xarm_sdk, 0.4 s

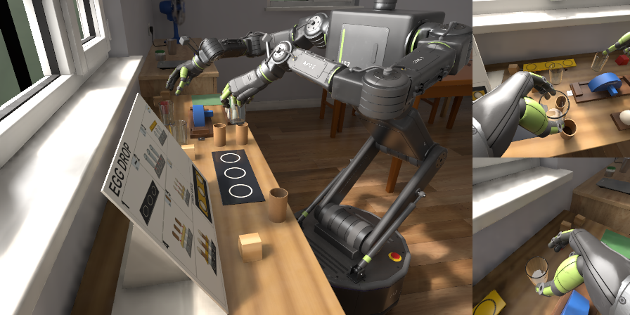R 498 -519 136, 57 -5 -82, -8 -100 0, 73, tips 15 3 124, 24 91 125, 6 91 125, -10 40 66, -22 39 60. L 428 -183 163, -17 -54 -82, -96 28 1, 50, tips 15 -13 124, 24 -78 126, 7 -78 125, -10 -41 57, -21 -40 52. Base. Camera 971 640 482, -48 -74 -46, -84 55 -1
right.set_servo_cartesian([498.3, -519.3, 135.8, 179.9, -34.8, -4.6])
right.set_gripper_position(646)
right.move_thumb(15.0, 2.9, 124.5)
right.move_index(23.8, 90.7, 125.5)
right.move_middle(5.9, 91.0, 125.4)
right.move_ring(-9.9, 40.0, 66.1)
right.move_little(-21.7, 39.2, 60.0)
left.set_servo_cartesian([427.6, -182.6, 163.3, 179.2, -34.5, -105.9])
left.set_gripper_position(444)
left.move_thumb(14.8, -13.1, 124.3)
left.move_index(24.0, -78.1, 125.7)
left.move_middle(6.6, -78.3, 125.5)
left.move_ring(-9.6, -40.8, 57.1)
left.move_little(-21.2, -40.0, 51.9)
base.move(0.0, 0.0, 0.0)

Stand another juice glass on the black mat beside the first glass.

right.set_servo_cartesian([506.2, -524.4, 121.7, 179.9, -35.0, -4.7])
right.set_gripper_position(645)
right.move_thumb(15.1, 2.4, 124.7)
right.move_index(23.8, 90.9, 125.4)
right.move_middle(6.0, 90.8, 125.4)
right.move_ring(-10.2, 40.0, 66.5)
right.move_little(-21.3, 38.4, 59.4)
left.set_servo_cartesian([466.7, -117.6, 150.0, 179.5, -34.1, -89.7])
left.set_gripper_position(311)
left.move_thumb(16.1, -24.8, 123.1)
left.move_index(23.5, -72.3, 125.2)
left.move_middle(6.5, -72.0, 124.3)
left.move_ring(-10.1, -43.1, 55.8)
left.move_little(-21.1, -40.8, 51.3)
base.move(0.1, 0.1, 0.0)
